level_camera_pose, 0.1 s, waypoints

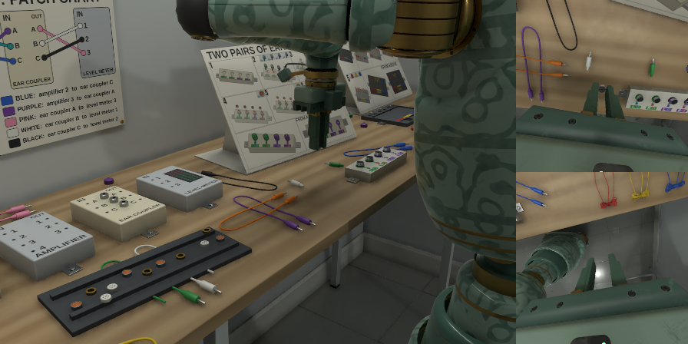R 605 212 1282, -1 100 0, 62 1 78, 25. L 124 311 1009, -1 100 -1, 73 2 68, 14. Base. Camera 405, 0 35 94, 100 0 0
R651553571499600500562501578025 L531578502499600499573502568014 B500500500

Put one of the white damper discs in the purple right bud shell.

R651553571498600500562501578025 L541578511499600500571501571013
